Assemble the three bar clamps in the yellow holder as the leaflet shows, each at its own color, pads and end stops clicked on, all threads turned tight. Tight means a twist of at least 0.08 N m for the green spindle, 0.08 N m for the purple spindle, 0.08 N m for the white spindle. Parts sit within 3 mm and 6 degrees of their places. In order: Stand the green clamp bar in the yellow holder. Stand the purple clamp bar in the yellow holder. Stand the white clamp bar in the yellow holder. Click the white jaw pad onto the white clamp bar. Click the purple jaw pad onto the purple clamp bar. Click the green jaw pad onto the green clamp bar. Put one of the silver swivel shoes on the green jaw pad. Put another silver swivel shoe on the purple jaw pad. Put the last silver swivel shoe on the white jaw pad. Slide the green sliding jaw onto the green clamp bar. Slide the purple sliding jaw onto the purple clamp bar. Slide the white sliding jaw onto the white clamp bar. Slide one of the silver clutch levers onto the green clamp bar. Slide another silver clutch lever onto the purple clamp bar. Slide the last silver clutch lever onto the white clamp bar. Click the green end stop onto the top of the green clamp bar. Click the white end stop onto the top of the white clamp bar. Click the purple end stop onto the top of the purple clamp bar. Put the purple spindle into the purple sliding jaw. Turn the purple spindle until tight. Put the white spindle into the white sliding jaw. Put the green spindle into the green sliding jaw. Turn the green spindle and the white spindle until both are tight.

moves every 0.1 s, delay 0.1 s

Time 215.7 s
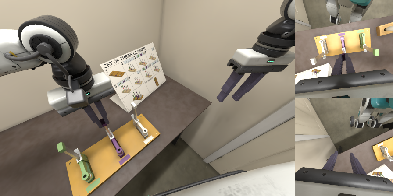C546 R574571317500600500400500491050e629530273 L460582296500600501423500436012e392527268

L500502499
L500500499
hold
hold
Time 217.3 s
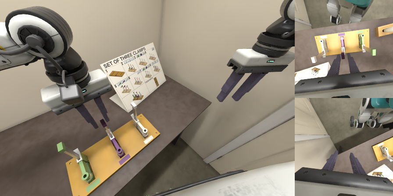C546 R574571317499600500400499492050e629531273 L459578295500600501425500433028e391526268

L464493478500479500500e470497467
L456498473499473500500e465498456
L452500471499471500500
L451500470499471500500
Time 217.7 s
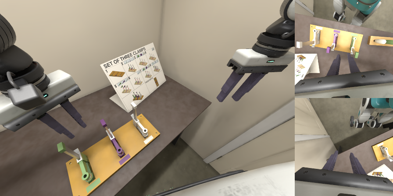C546 R574571317499600500400499491050e629531273 L442576285500600501453501412041e379525253

L451500470499470500500
L451501471500470500500
L454504472499472501500
L459507475499475501500
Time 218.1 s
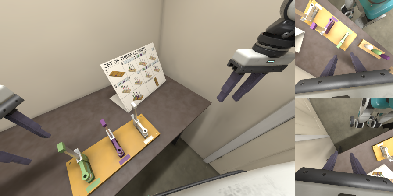C546 R574571317499600500400499491050e629531273 L423576273501600501492501400055e367529226

L470511482499482501500
L482512489499489500500
L492508495
L497503499500499501500
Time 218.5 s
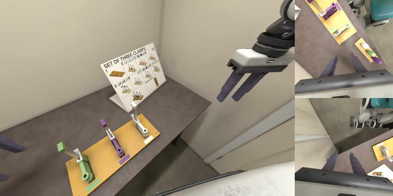C546 R574571317499600500400499492050e629531273 L409581264501600500521500402055e365534207

hold
hold
B499500501
B490500505
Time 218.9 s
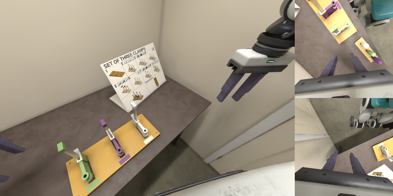C546 R574571317500600500400499492050e629531273 L409581264500600500521500402055e365534207

B476500513
B462499521
B452499526
L500499498 B449499528
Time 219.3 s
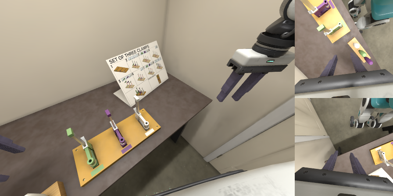C546 R574571317500600500400500491050e630530273 L409581264500600500521500402055e365534206

R500500500 B455499525
B466499519
R500501502 L501501503 B481500511
hold
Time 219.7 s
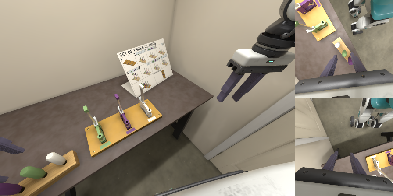C546 R574571317500600500400500491050e629531274 L409581264500600501521501402055e365534209

hold
hold
hold
hold
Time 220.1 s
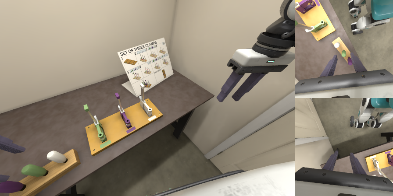C546 R574571317500600500400500492050e629530273 L409581264500600500521500402055e365534206

hold
hold
L494500496500496500500
L487502492500492500500
L478509487500487500500
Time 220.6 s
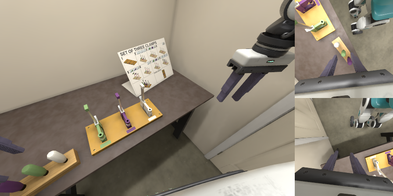C546 R574571317499600500400499491050e629531273 L409581264500600500522500402055e365534205

L471515483500482500500
L470519482500481500500
L474520485500484500500
L483518490500490500500
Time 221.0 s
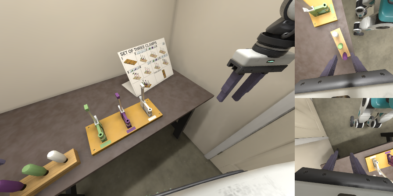C546 R574571317499600500400499491050e629531273 L397587257500600500547500412055e368537189

L492515496500495500500
L498508499
hold
L500500500
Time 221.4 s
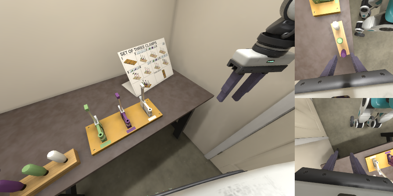C546 R574571317499600500400499492050e629531273 L392593254501600500555500417055e370537183

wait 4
L500500501
hold
L500500501
hold
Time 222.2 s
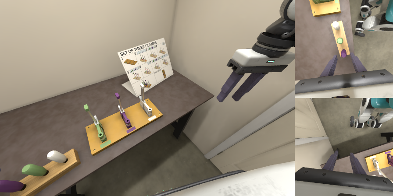C546 R574571317500600500400500491050e629531273 L392593254500600500555500417055e370537183

hold
L500506500
L500513500
L500519500499500501500
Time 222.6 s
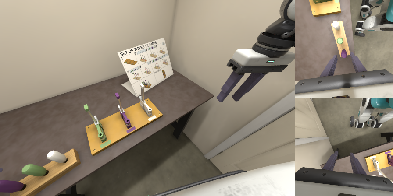C546 R574571317499600500400499491050e629531273 L392595254500600500555500417055e370537183

L500524500
L500524500
L500522500
L500517500
